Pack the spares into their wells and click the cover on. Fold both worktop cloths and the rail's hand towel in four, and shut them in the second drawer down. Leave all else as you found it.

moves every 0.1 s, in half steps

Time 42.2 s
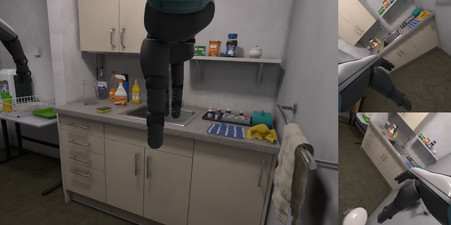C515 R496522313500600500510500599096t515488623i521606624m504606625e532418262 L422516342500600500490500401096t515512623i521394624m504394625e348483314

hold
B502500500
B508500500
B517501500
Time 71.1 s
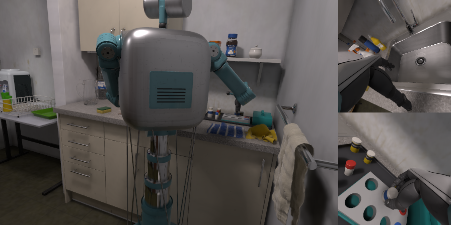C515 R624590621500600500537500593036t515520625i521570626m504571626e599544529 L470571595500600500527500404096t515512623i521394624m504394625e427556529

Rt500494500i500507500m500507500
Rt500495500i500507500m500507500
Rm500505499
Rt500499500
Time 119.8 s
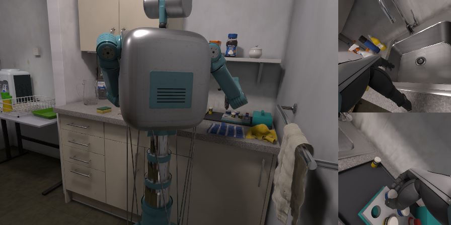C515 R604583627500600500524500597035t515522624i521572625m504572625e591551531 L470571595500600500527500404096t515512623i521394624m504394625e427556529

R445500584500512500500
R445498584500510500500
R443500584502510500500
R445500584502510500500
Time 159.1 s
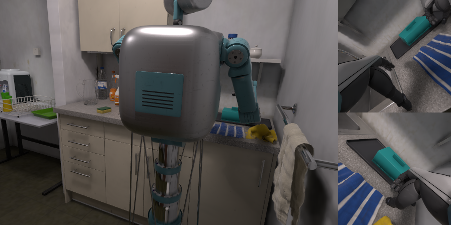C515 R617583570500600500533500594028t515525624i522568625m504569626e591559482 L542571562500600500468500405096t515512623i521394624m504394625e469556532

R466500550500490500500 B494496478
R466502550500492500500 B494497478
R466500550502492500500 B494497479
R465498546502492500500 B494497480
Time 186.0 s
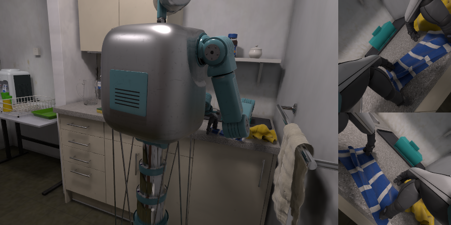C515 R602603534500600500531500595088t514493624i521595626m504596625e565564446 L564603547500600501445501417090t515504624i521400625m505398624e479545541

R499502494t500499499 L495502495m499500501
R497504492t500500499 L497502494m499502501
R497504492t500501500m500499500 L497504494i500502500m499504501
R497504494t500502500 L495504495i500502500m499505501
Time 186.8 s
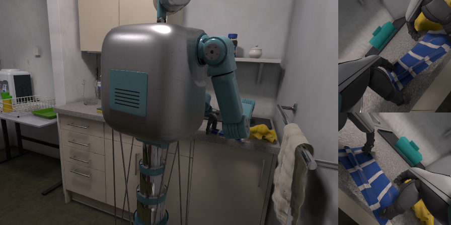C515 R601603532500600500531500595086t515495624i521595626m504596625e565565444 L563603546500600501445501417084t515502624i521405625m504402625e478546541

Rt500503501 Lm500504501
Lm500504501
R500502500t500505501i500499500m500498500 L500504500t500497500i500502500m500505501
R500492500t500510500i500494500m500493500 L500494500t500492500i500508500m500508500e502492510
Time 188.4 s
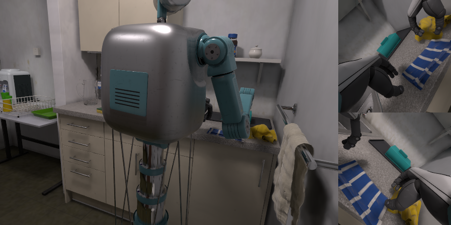C515 R601587533504600508536491593040t515519624i521574625m504575626e565565444 L555587550506600506434508425034t516477624i521429625m504426625e468538558

B498503501
Li500499500 B495508502
B491515504
B486521506
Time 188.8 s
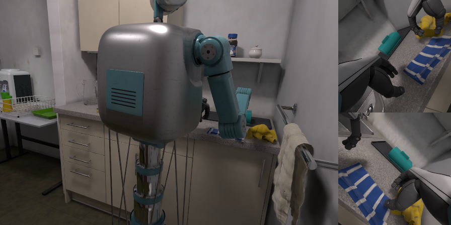C515 R595587534503600508535491593040t515519624i521574625m504575625e561565445 L549587550505600506435508424040t515480625i521426625m504426626e464538557

B482528507
B479534509
B476539510
B472543512
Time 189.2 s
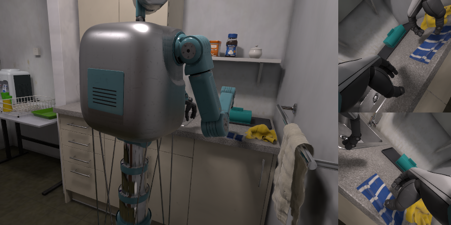C515 R574587537503600508532491594040t515519624i521574625m504575625e544565447 L528587552505600506437508423040t515480625i521426625m504426626e444538557

B469548513
B467551514
B465554514
L498500500 B464556515
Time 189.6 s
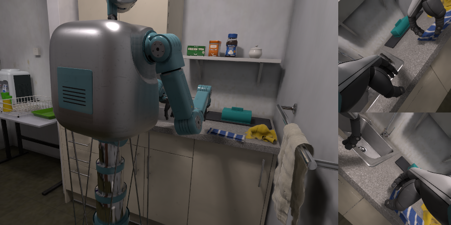C515 R543587541503600508528491596040t515519624i521574625m504575625e518565449 L496587553505600507441508420040t515480625i521426625m504426626e413538555

B463558516
B463558516
B463558515
B463557515
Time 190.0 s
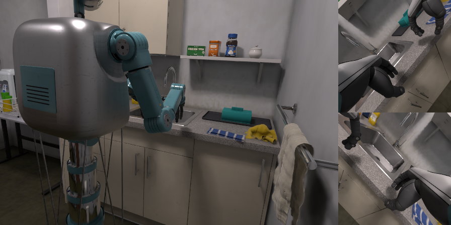C515 R513587543503600508524491597040t515519624i521574625m504575625e488565450 L465587554505600507444508417040t515480625i521426625m504426626e378538551

B464555515
B466553515
B468550514
B470547512
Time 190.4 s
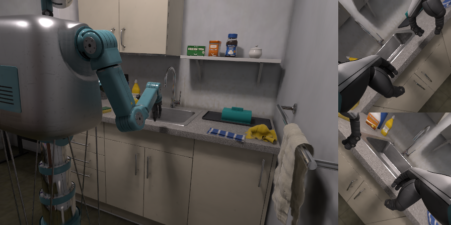C515 R477587544502600508519491598040t515519624i521574625m504575625e460565450 L429587552505600507448508415040t515480625i521426625m504426626e346538545

B473542511
B476537510
B480532509
B484526507
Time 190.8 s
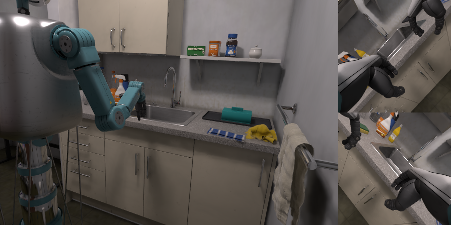C515 R456586543502600509516491598040t515519624i521574625m504575625e441565449 L408587550504600507451508413040t515480625i521426625m504426626e323538541

B488519505
B492513503
B496506502
hold
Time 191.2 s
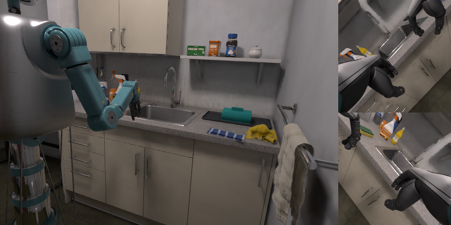C515 R449586543502600509515491598040t515519624i521574625m504575625e433565448 L401587549504600507452508413040t515480625i521426625m504426626e315538539

hold
hold
hold
hold
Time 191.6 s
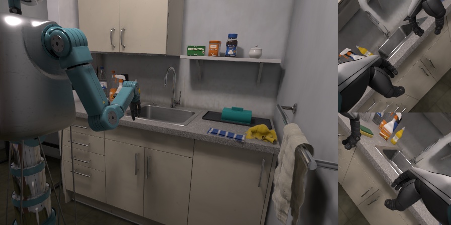C515 R450587543502600509515491598040t515519624i521574625m504575625e434565448 L402587549504600507452508413040t515480625i521426625m504426626e315538539

R500502500 L500502500
R500510500e506508499 L502510500e498524490
R500520500e508518499 L500520500e497546482
R500528500e510528498 L500528500e497558482
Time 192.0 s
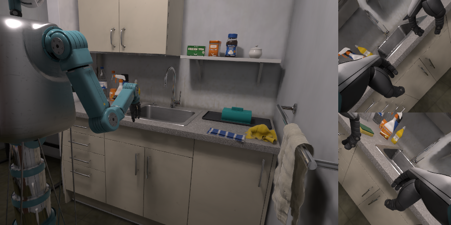C515 R450590543502600509516491598040t515519624i521574625m504575625e434566448 L402590549504600507452508413040t515480625i521426625m504426626e315543537

R500536500e510534498 L500534500e497562484
R500544500e508540497 L500544500e497566484
R500550500e506542497 L500552500e499568482
R500552500e506542497 L500552500500500500500e499566484
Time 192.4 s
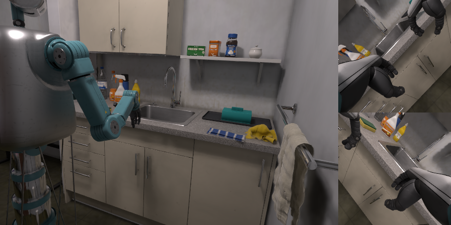C515 R450600543502600508515491598040t515519624i521574625m504575625e436574447 L402600549504600507452508413040t515480625i521426625m504426626e314556534

R500550500e506542497 L500550500e500562486
R500544500e506542499 L500544500e500558490
R500542500e506542501 L500542500e501556492
R500540500e506542501 L500540500e501554494
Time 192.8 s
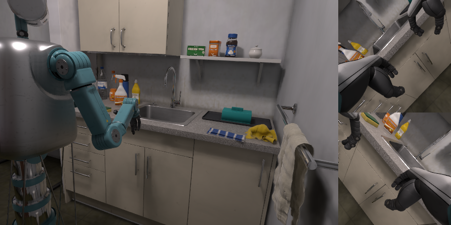C515 R450608543502600509515491598040t515519624i521574625m504575625e437583447 L402608549504600507452508413040t515480625i521426625m504426626e314569531

R500542500e506542501 L500540500e501554494
R500540500498500500500e506542501 L500540500e501554496
R500542500e506542501 L500544500e503556493
R500542500e506542499 L500542500e503556493
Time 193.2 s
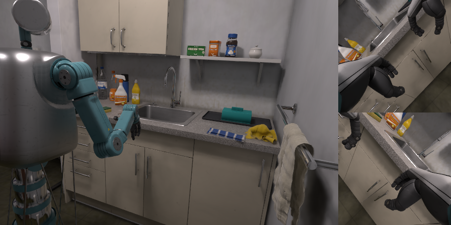C515 R450618543502600508515492598040t515519624i521574625m504575625e438592447 L402619549504600507452508413040t515480625i521426625m504426626e315581530

R500544500e506542497 L500544500e503556493
R500542500e506542499 L500542500e503554493
R500542500e504542499 L500544500e503554493
R500540500e504542499 L500540500e503554493
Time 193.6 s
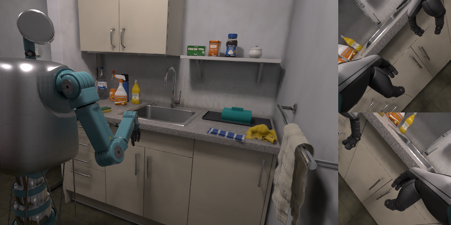C515 R450626543502600508515492598040t515519624i521574625m504575625e439601447 L402627550504600507452508413040t515480625i521426625m504426626e315593529

R500542500e506542499 L500542500e503554493
R500540500e506542499 L500540500e503554495
R500542500e506542499 L500540498e505554495
R500544500e506542497 L500542500e505556491
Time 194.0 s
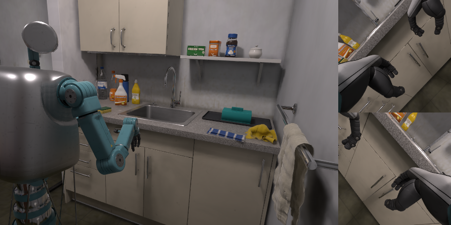C515 R450635543502600508515492598040t515519624i521574625m504575625e441610447 L402635549504600507452508413040t515480625i521426625m504426626e315604527

R500542500e506542499 L500544500e505556491
R500542500e506542499 L500542500e505556491
R502542500e508542499 L500540500e505554491
R500540500e508540499 L500540500e504554489
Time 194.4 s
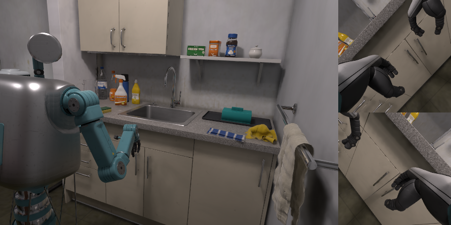C515 R450645543502600508516492598040t515519624i521574625m504575625e442619447 L402645550504600507452508413040t515480625i521426625m504426626e316616525

R500538500e508540499 L500540500e506554487
R500538500e508540499 L500540500e506556485
R500534500e510540498 L500534500e508554485
R500526500502500500500e510536500 L500526500e510550484
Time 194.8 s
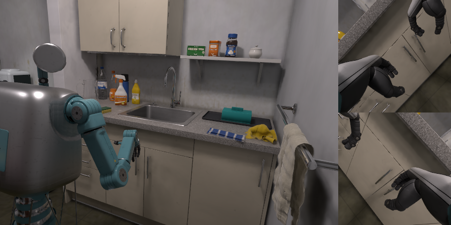C515 R450653543502600508515492598040t515519624i521574625m504575625e444628446 L402653549504600507452508413040t515480625i521426625m504426626e317628522

R500514500e510522500 L502516500e509534480
R500506500e506508499 L500506500e505518481
Re504498499 Le502504486
hold
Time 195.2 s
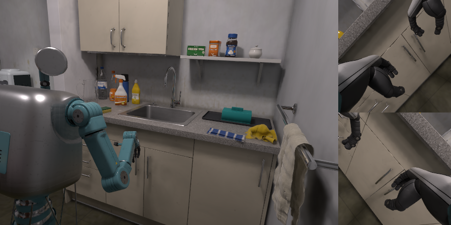C515 R450654543502600509515491598040t515519624i521574625m504575625e445631446 L402654549504600507452508413040t515480625i521426625m504426626e319633519

hold
hold
L487502506504500499500t500499500i500502500m500502500
L470502515508498497500t500495499i500503499m500502499
L451502524511498494500t500499500i500502500m500502500
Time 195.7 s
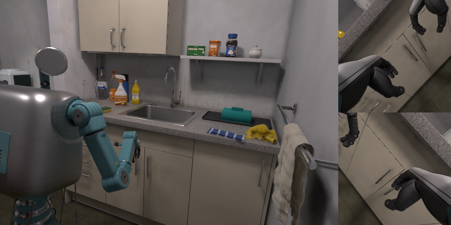C515 R450654543502600509515491598040t515519624i521574625m504575625e446631446 L399654551505599510452511413037t516479624i521427625m504427625e315633519

L434502531515498492500
L421504537517496491500
L414504542519496491500e396498507
L412504543521496491500e392488507
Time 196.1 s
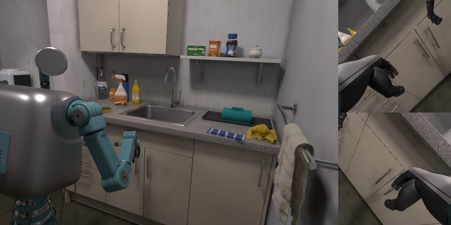C515 R450654543502600509515491598040t515519624i521574625m504575625e446631446 L383655559511597522455524414036t515479624i521428625m504428626e296634520

L410502543521496491500
L410502543521496491500
L410504545521496491500
L410504545521496491500e403462491
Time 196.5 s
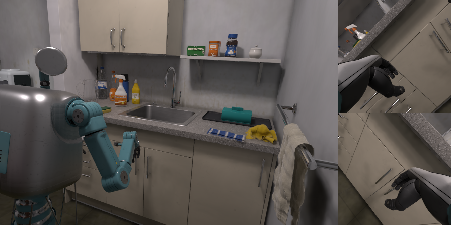C515 R450654543502600509515491598040t515519624i521574625m504575625e446631446 L366655568517592535459539417036t515479624i521428625m504428626e274629519

L410504543521496491500e409456490
L412504543523496490500e419454487
L412506545523496490500
L417508552521496491500
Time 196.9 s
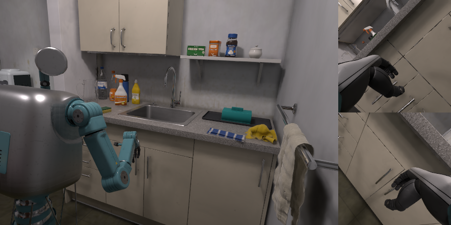C515 R450654543502600509515491598040t515519624i521574625m504575625e446631446 L345655579523583551466556425036t515479624i521428625m504428626e256620516

L425512561519496491500
L437516573517496493500
L448520581515496494500e499496508
L453520585515496494500e510504515
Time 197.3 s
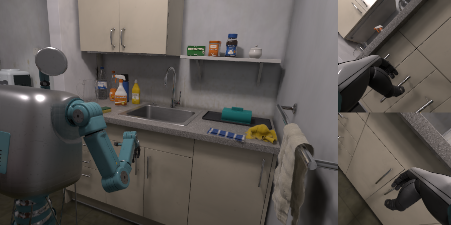C515 R450654543502600509515491598040t515519624i521574625m504575625e446631446 L332658595526574562471567432036t515479624i521428625m504428626e251616515

L455520584515496494500e516510514
L459518575513498494500
L466516566511498494500
L473512549510498496500
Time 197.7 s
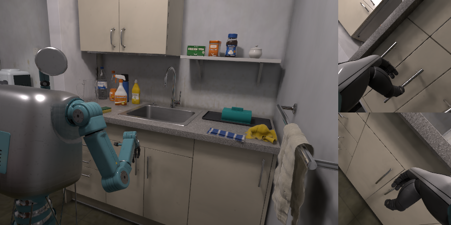C515 R450654543502600509515491598040t515519624i521574625m504575625e446631446 L323662611528567569475575438036t515479624i521428625m504428626e255618519

L481508533
L492504515502498500500
hold
L500500500
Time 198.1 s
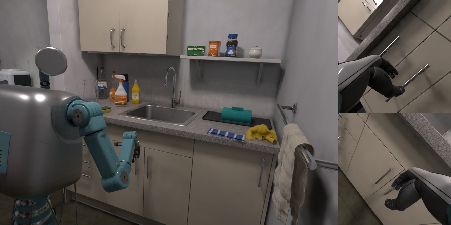C515 R450654543502600509515491598040t515519624i521574625m504575625e446631446 L321663616528565571476576440036t515479624i521428625m504428626e256618521

hold
L500500502
L504506510
L507514517
L510520525502500498500
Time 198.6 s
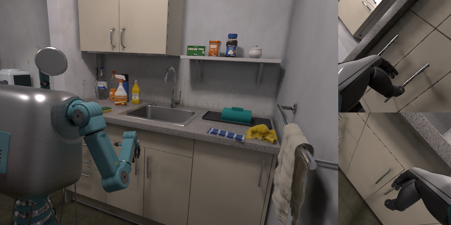C515 R450654543502600509515491598040t515519624i521574625m504575625e446631446 L321663617528565571476576440036t515479624i521428625m504428626e258619522

L511522531
L511524531
L511522531
L508520527
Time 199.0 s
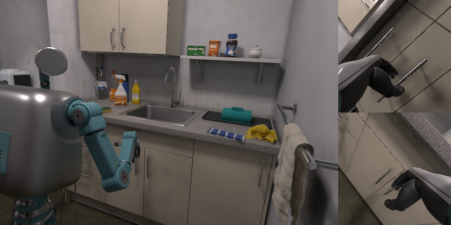C515 R450654543502600509515491598040t515519624i521574625m504575625e446631446 L324669624528564572477577441036t515479624i521428625m504428626e265621527

L507516521
L504508512
hold
hold
L500500500t500497500i500503500m500503500
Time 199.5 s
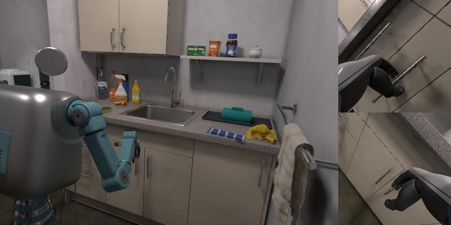C515 R450654543502600509515491598040t515519624i521574625m504575625e446631446 L325671627528564572477577441036t515479624i521428625m504428626e268622530

Lt500495500i500505500m500506500
Li500505500
Lt500495500i500505500m500506500
Lt500495500i500505500m500506500
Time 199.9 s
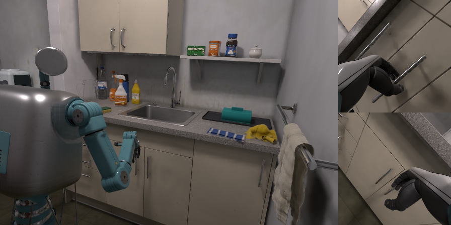C515 R450654543502600509515491598040t515519624i521574625m504575625e446631446 L325671627528564572477577440025t516474625i521434626m504434626e268622530

Lt500495500i500505500m500506500
Lt500495500i500506500m500506500
Lt499496500i500506500m500506500
Lt499495500i500506500m500506500
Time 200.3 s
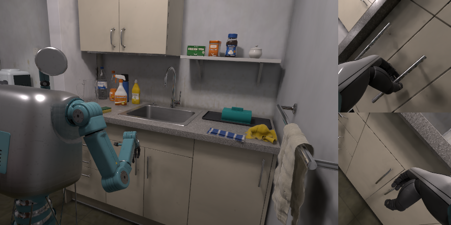C515 R450654543502600509515491598040t515519624i521574625m504575625e446631446 L325671627528564572477577440012t515468625i521441626m504442626e268622530

Lt500495500i500506500m500506500
Lt500499500i500506500m500506500
Lt500498499i500503499m500501499
Lt502480493i499511495m500506496
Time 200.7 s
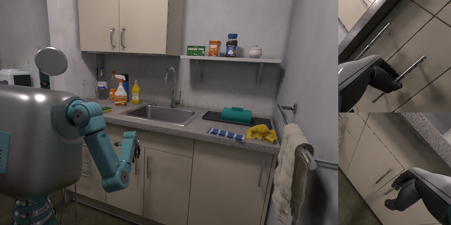C515 R450654543502600509515491598040t515519624i521574625m504575625e446631446 L325671627528564572477577441005t515467625i521446626m504447626e268622530

Lt505463482i498521488m500511492
Lt507455472i497528483m501516490
Lt507457473
Li497528483
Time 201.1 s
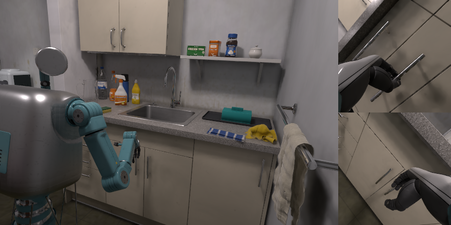C515 R450654543502600508515491598040t515519624i521574625m504575625e446631446 L325672627528564571477577440000t515460623i521448624m503449624e269622530

Lt506462476
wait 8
L497488492t507461475i497526484
L494488485
L490488473
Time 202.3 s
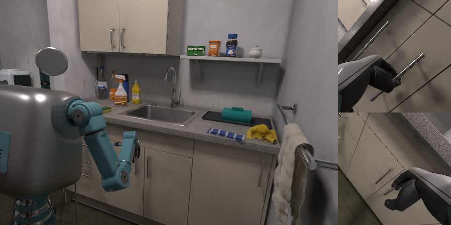C515 R450654543502600508515491598040t515519624i521574625m504575625e446631446 L325672627528564571477577440000t515459622i521449624m504451623e268622530

L486488464
L482488454
L480488449
L479488445
